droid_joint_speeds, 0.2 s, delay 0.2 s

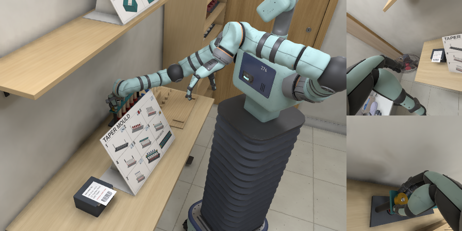R joints 39 33 -12 55 35 -111 124, 536 -479 126, 1 0 -100, 3 -100 0, 24, tips 10 20 105, 20 56 105, 5 58 106. L joints 123 64 -86 109 122 -96 101, 442 114 550, 0 0 -100, -100 0 0, 81, tips 13 10 103, 18 -89 104, 3 -90 105. Torso joints 430. Base. Camera 948 743 1067, -43 -67 -61, -86 51 5

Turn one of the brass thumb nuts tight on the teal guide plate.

[-0.37, 0.64, -0.24, 0.39, 0.55, 1.68, -2.39, 0.61, 0.000, -0.015, -0.003, -0.001, 0.007, 0.000, -0.002, 0.008, 0.001, -0.02, -0.01, 0.00, -0.03, -0.01, 0.01, -0.03, 0.00, 0.000, 0.000, 0.000, 0.000, 0.000, 0.000, 0.000, 0.000, 0.000, 0.001, 0.000, 0.000, 0.00]
